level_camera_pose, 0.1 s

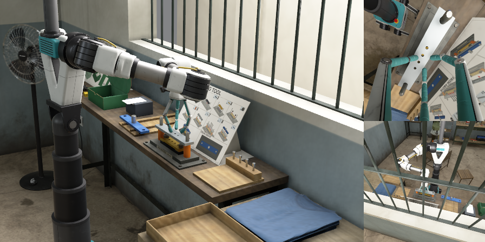R -14 802 2122, -5 100 0, 86 5 52, 38, tips 0 -26 199, 22 12 199, -22 13 199. Base. Camera 916, 0 34 94, 100 -1 0
R496700780495600500586505552038t500500500i500500500m500500500 B500500500

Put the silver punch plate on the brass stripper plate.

R501690776499600502587500550043t500499500i503502501m499500500
